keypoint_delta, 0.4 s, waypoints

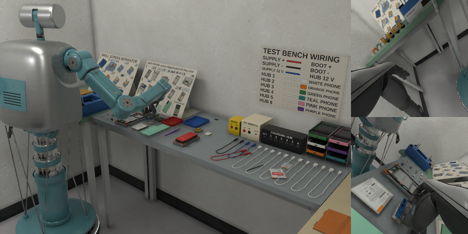R -157 711 1858, 0 100 0, -74 0 67, 6, tips 18 32 107, 18 62 108, 7 45 63. L -938 823 1930, 0 100 0, -44 0 -90, 96, tips 15 12 123, 21 -106 124, 4 -106 125. Base. Camera 1543, 0 36 93, 100 1 0

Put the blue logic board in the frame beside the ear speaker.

R465490539496500505506500497t501506497i501494498m500500500 B500500500
